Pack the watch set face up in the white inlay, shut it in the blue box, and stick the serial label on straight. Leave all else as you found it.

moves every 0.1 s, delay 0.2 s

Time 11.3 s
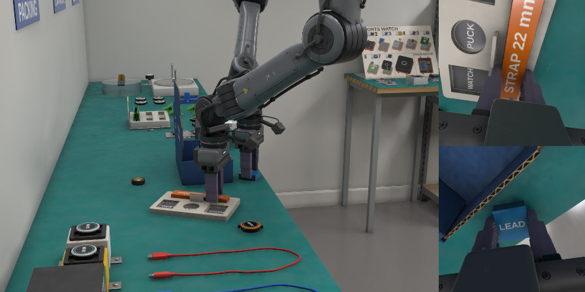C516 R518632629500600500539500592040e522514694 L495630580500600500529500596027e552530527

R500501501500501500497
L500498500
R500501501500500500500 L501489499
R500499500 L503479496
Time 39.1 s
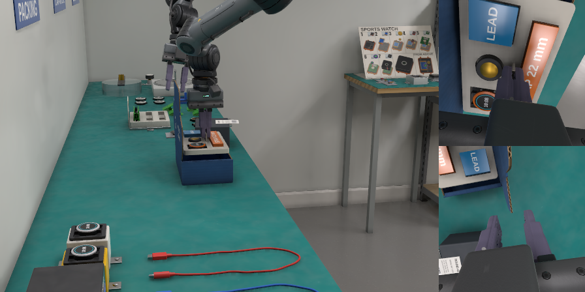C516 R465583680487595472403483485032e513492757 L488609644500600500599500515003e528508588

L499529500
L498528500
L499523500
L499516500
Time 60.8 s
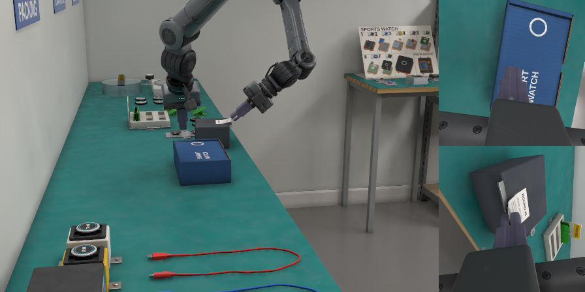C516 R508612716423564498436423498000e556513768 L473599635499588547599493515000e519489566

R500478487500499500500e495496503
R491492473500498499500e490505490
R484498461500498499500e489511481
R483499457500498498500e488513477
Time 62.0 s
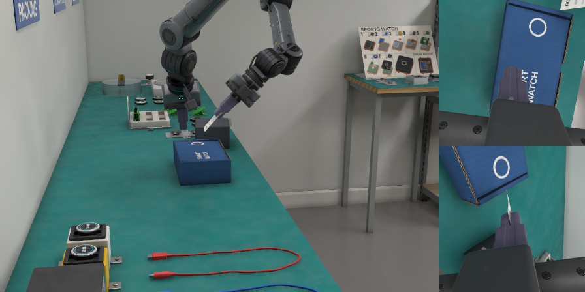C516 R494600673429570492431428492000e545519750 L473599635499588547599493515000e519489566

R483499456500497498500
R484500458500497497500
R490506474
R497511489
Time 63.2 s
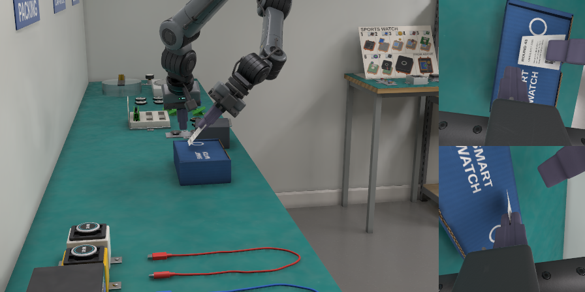C516 R485603648433573490428432489000e542523729 L473599635499588547599493515000e519489566

R503515500 L505518516
R507513501 L505521520
R507514502 L506523522
R506514501 L505522521
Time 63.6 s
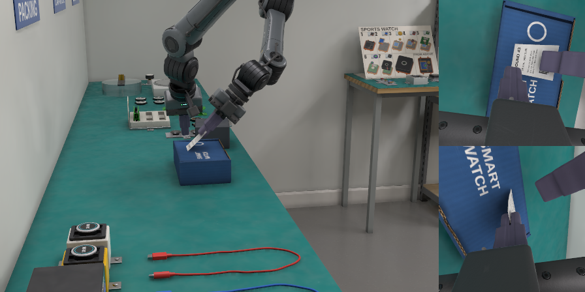C516 R485608648433573490428432489000e543524726 L474604639499588547599493515000e519493571

R504511500 L504519515
R502507501 L502515509
L500510504
R500500499500500500510 L500507501
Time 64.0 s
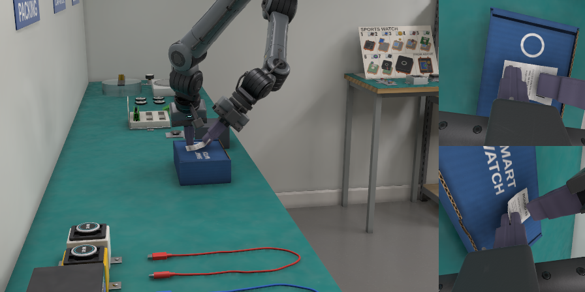C516 R487614648432573490428432489000e545525724 L477614648500588547599493515000e520499582

R500500499500500500509
hold
hold
R502499501
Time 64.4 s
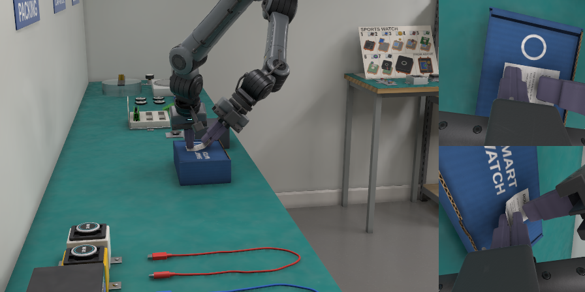C516 R487614648432573490428432489005e546525723 L477616649499588548599493514000e521500586

R504495502
R509490502
R515484502
R520480504e496498514
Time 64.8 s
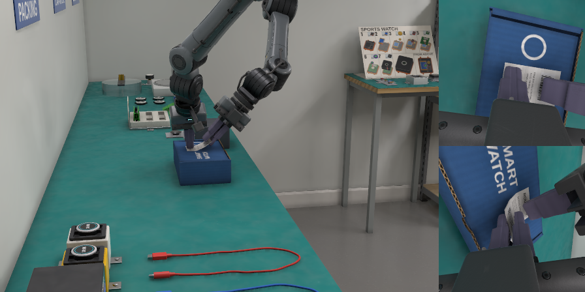C516 R489613649433573490428432489009e546525724 L477616649499588548599493515000e521501586

R523482506 L501499499
R524486510500500500540 L504495500500499501515e498495489
R527486517500500500540 L514493502499499504500
R527484524500500500540 L524495503499500507500
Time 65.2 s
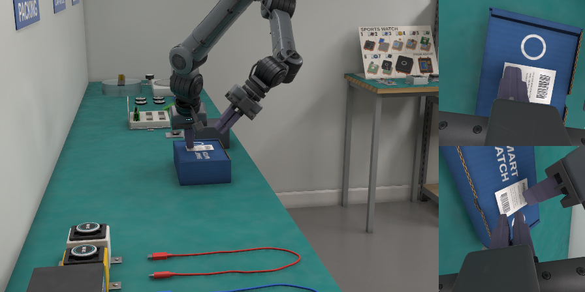C516 R498605651433573489428432489009e545524730 L477615649499588548599493515000e521500585

R521485532500500500540 L523501504499500507500
R514486535500501501540 L515506502499500505500
R508489529501501501540 L506508502
R505493518501500500540 L502509500
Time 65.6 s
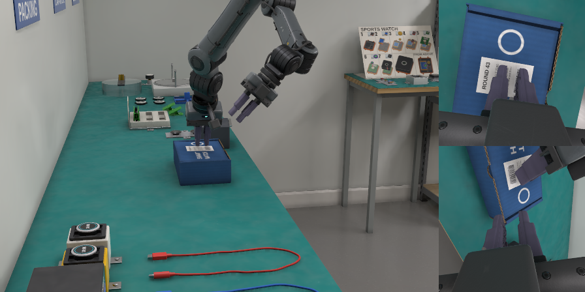C516 R509598663433573489427432489027e545522741 L486615650491588546599502515015e524500575

R502497508500500500532 L500506499
L500503499
L501492495
L503478489500500500540
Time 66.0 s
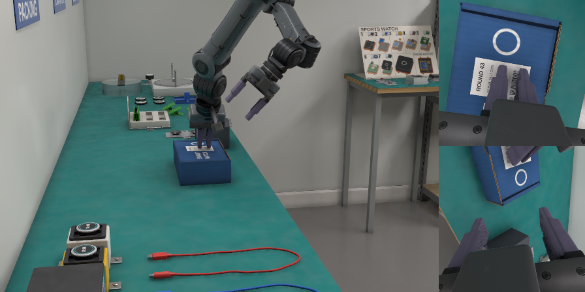C516 R510595670433573490428432489077e546520748 L486616650490588546599503515015e525502575

L503468480500500500540
L504465473500500500540e501476460
R500500500 L506466469500500500540e504474459
L507470468500500500540e508476462
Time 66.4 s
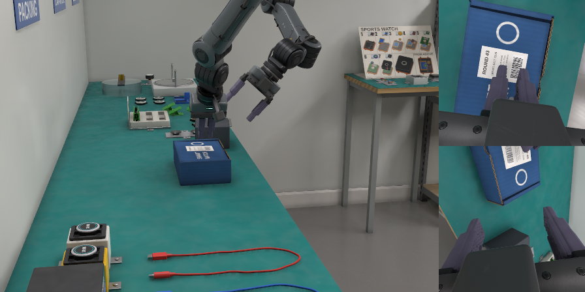C516 R510595670433573490428432489080e546520748 L488606644490588546599504516015e525497565

L505477475501500500540
L503485484501501499535
L501493493
L499498499500500500500
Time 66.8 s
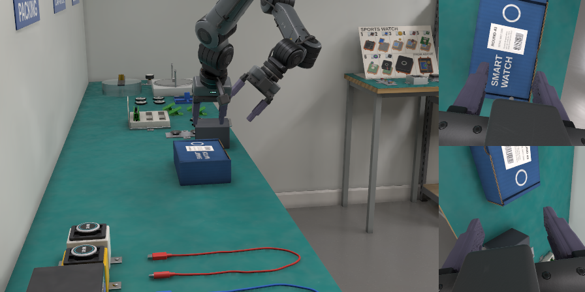C516 R510595669433573490428432489080e546520748 L490594632489588546599504515066e528487549

hold
hold
hold
hold
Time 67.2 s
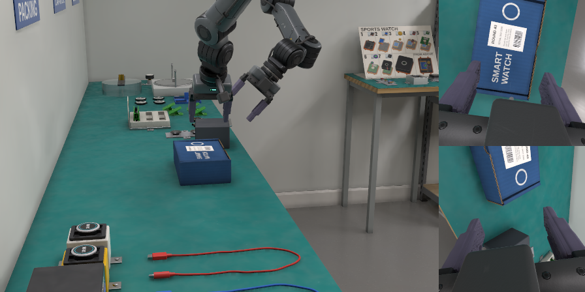C516 R510595670433573490428432489080e546520748 L490593631490588546599503515080e528485547

hold
hold
hold
hold
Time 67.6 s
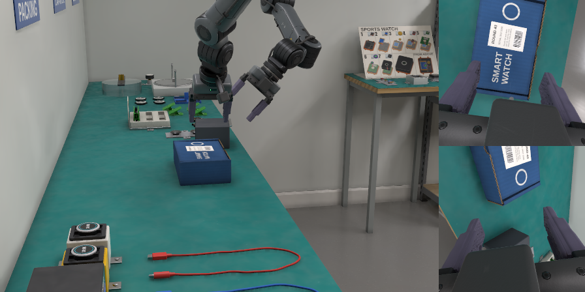C516 R510595670433573490428432489080e546520748 L490593631490588546599503515080e528485548

hold
hold
hold
hold
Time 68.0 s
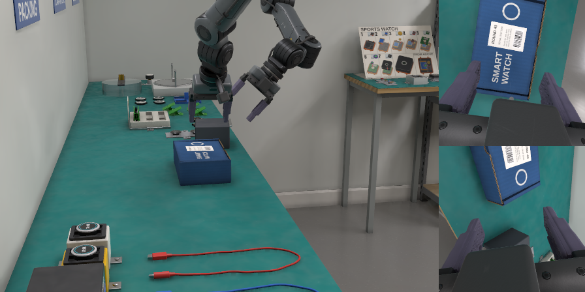C516 R510595670433573490428432489080e546520748 L490593631490588546599503515080e528485548

done
